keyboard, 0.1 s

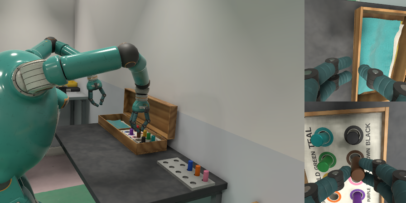R -38 406 1334, -1 100 1, -88 0 -48, 10, tips 0 -13 146, 12 13 147, -12 15 147. L -299 351 1617, 22 97 12, 85 -25 46, 8, tips 0 13 145, 12 -13 147, -12 -12 147. Base. Camera 508, 1 19 98, 100 -6 0

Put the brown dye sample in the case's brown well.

R> f2 x10
